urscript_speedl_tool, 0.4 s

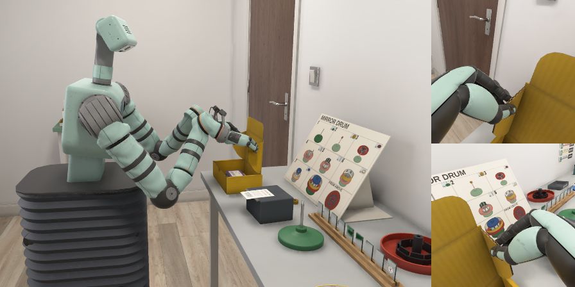R 138 347 1324, 61 57 54, 66 0 -75, 0, tips 14 34 104, 16 47 106, 3 44 105. L 94 348 1522, 78 57 -24, -30 1 -95, 0, tips 14 -32 104, 18 -45 106, 3 -42 104. Base. Camera 515, 0 24 97, 100 0 0

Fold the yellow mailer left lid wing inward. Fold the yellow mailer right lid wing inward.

speedl(in_tool([-0.016, -0.022, -0.001, -0.01, 0.03, -0.01]), a=5) # right
rq_move(255) # right
set_thumb([-0.005, -0.003, 0.003]) # right
set_index([0.000, 0.000, 0.000]) # right
set_middle([0.002, 0.004, 0.000]) # right
speedl(in_tool([-0.013, 0.022, -0.001, 0.01, 0.04, 0.02]), a=5) # left
rq_move(255) # left
set_thumb([-0.003, 0.001, 0.001]) # left
set_index([0.000, 0.000, 0.000]) # left
set_middle([0.001, -0.005, 0.000]) # left
set_base([0.000, 0.000, 0.000])
